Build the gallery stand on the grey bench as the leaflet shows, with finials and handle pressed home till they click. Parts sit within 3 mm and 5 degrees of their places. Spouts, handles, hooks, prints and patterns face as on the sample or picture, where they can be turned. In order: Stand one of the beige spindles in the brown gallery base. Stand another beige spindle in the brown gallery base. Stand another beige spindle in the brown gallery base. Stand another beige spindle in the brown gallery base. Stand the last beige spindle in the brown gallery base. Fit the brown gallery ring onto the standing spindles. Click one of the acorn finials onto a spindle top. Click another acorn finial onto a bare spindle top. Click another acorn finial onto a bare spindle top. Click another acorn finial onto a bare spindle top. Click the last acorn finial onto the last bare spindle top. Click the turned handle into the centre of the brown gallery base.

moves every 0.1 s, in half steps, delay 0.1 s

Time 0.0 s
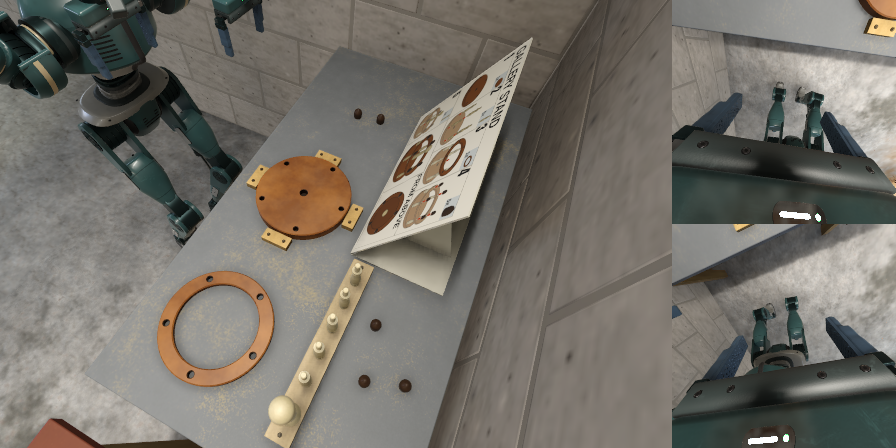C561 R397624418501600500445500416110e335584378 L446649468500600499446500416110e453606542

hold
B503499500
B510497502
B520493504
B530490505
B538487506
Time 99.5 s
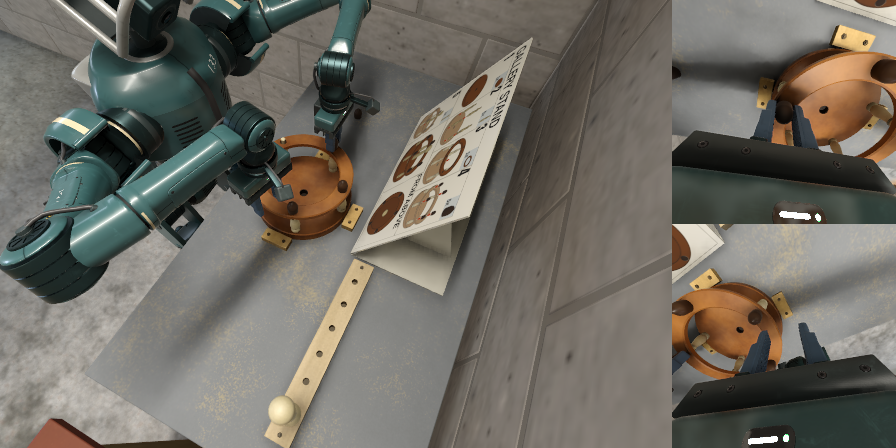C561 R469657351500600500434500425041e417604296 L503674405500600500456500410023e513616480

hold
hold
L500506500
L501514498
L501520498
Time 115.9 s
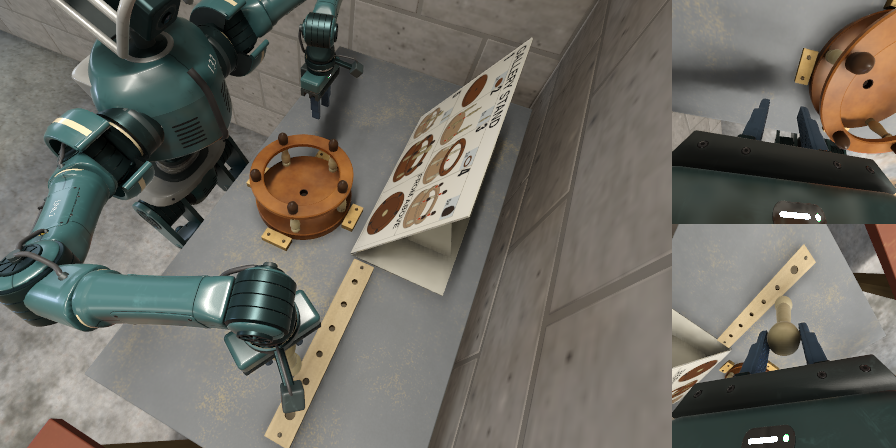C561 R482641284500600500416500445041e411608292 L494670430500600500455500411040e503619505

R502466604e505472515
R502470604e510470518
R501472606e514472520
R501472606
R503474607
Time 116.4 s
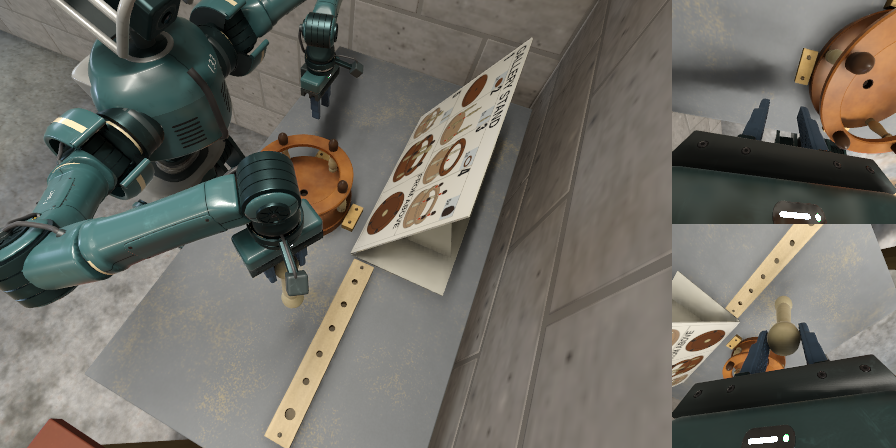C561 R482633313500600500416500445041e414601297 L494670430500600500455500411040e503619505

R501476609
R500480608
R500482608e528468538
R501484609e529464544
R501486609e532468548
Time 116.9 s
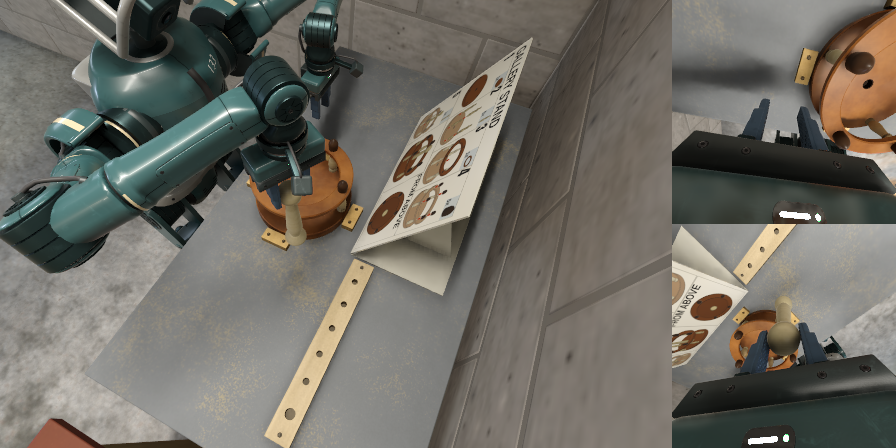C561 R483627342500600500416500445041e422592307 L494670430500600500455500411040e503618505

R501488609e534474551
R501494609e535476554
R501498609e536478557
R501508606e534482559
R501520599e534488556
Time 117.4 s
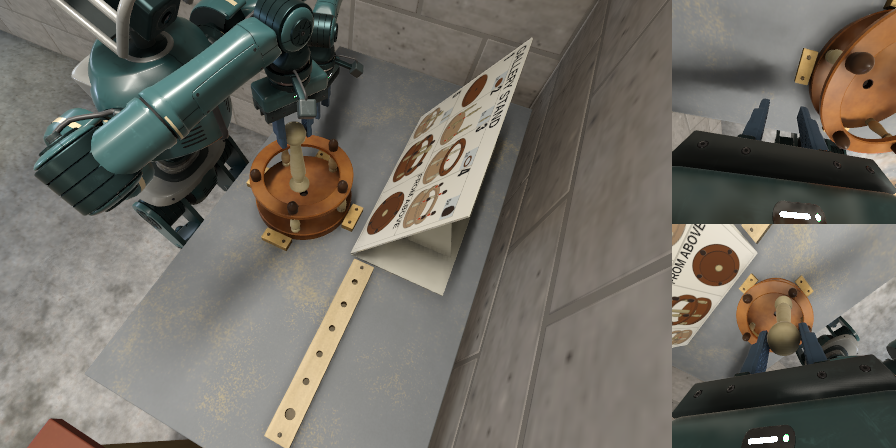C561 R483625372500600500416499445041e433586323 L494670430500600500455500411040e503619505

R499534570e525498536
R499542539
R501530514
R502510501501500498500
hold
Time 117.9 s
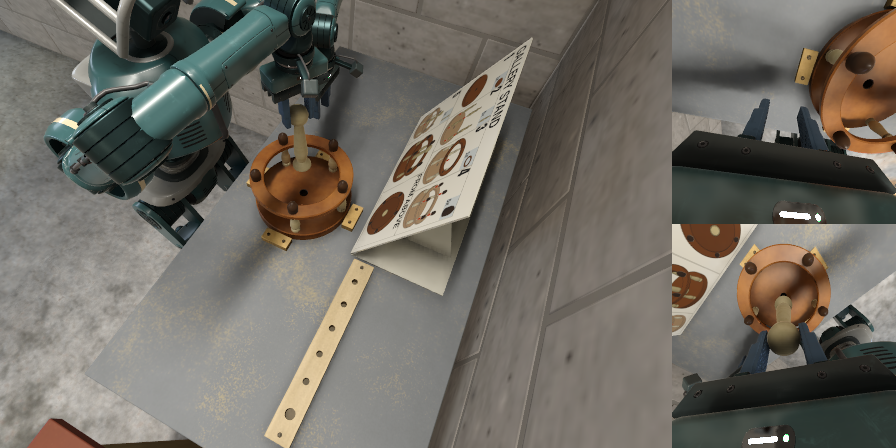C561 R484633386500600500416500445041e437586328 L494670430500600500455500411040e503619505

hold
R500500500
hold
R500502500
R497518501
R497540501
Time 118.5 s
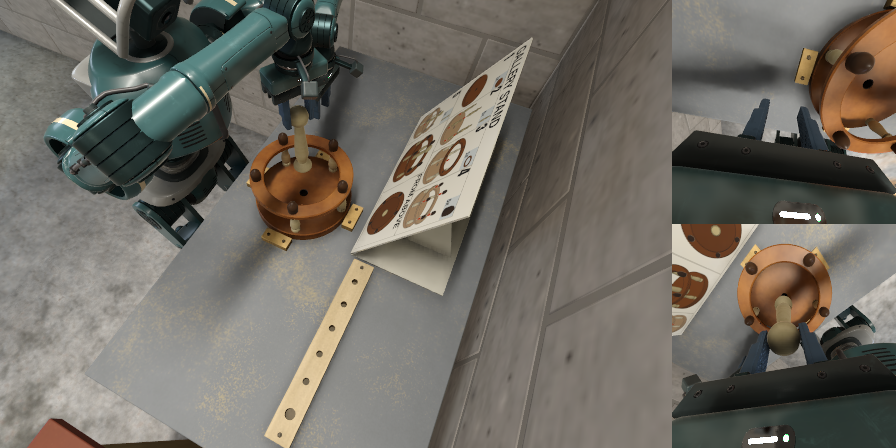C561 R483635386500600500416500445041e437587327 L494670431500600500455500411040e503619505

R497556501
R498564503
R496566502e513516494
R496564502e512516496
R497554501e511516497
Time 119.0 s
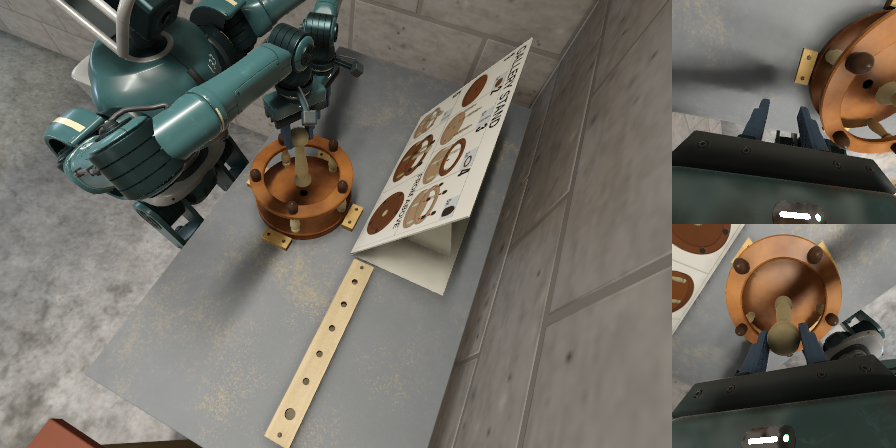C561 R483652386500600500416500445041e440592325 L494670431500600500455500411040e503618505

R499540502e510514499
R499528502e507508500
R500520500
R500512500
hold
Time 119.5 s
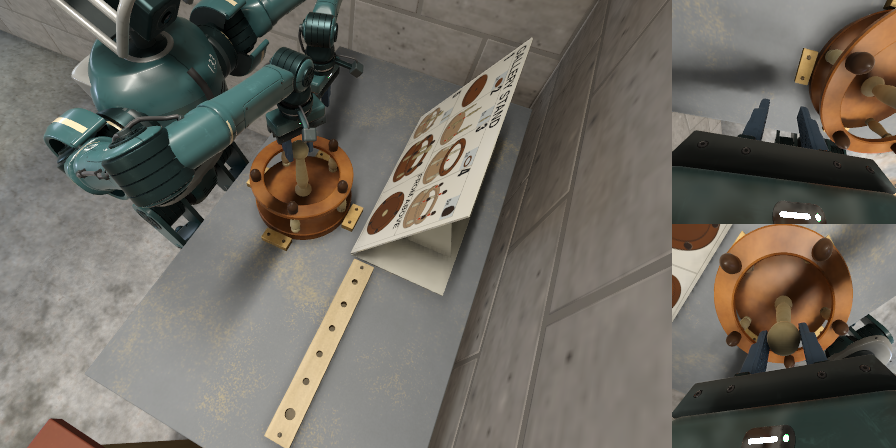C561 R483660386500600500416500445041e442594324 L494670430500600500455500411040e503619505

hold
hold
R500508500
R500516500
R500522500
R500520500
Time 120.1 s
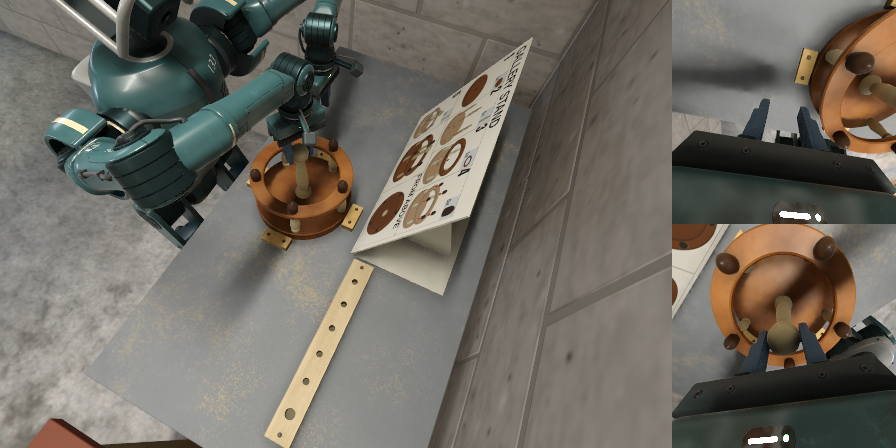C561 R483662386500600500416500445041e443595324 L494670430500600500455500411040e503619505

R498518499
hold
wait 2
R499508502
R499504502500498500518
R499502502
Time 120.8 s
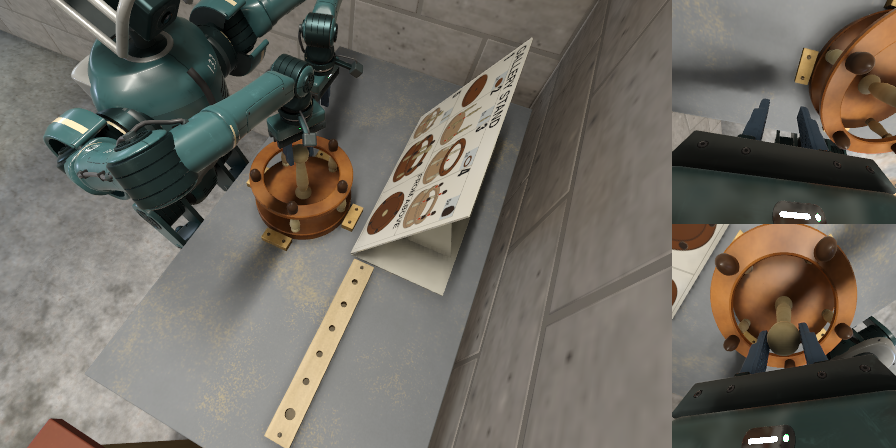C561 R483663386500600500416500445042e443595324 L494670430500600500455500411040e503619505

hold
hold
hold
hold
R500478500
R498454499
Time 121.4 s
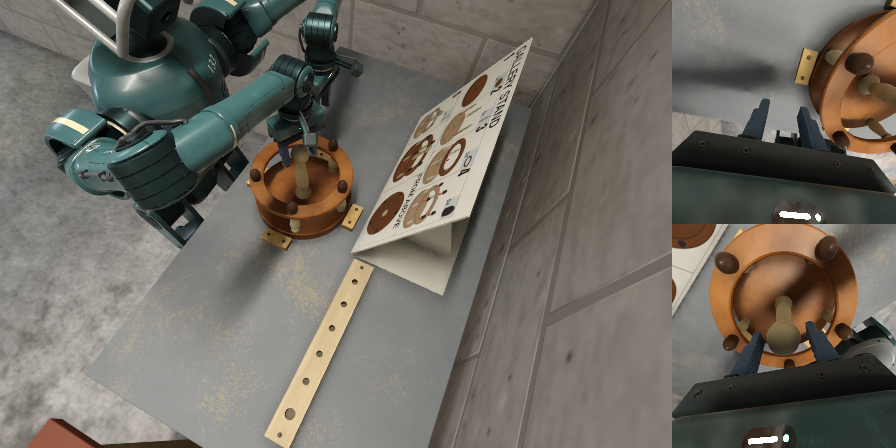C561 R483662387500600500417500445059e443595324 L495670430500600500455500411040e503619505

R491432495
R479420492e465466495
R456426485
R438442479
R443464479
